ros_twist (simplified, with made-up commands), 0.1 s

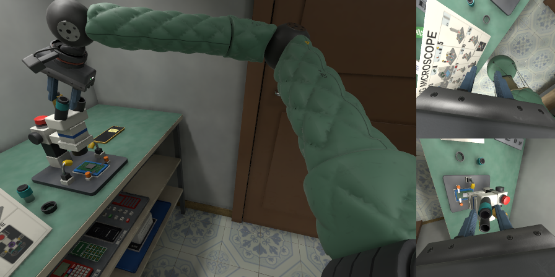R 774 -22 1107, 40 33 -85, 47 72 50, 40. L 576 146 1132, 0 -1 -100, -48 -88 1, 40. Base. Camera 137 -50 1298, 70 -49 -52, -57 -82 1

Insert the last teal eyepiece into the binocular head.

right_twist: {linear: {x: -0.079, y: -0.029, z: 0.078}, angular: {x: -0.05, y: 0.05, z: 0.00}}
right_gripper: {position: 0.040}
left_twist: {linear: {x: 0.000, y: 0.000, z: 0.000}, angular: {x: 0.00, y: 0.00, z: 0.00}}
left_gripper: {position: 0.040}
cmd_vel: {linear: {x: 0.000, y: 0.000}, angular: {z: 0.00}}
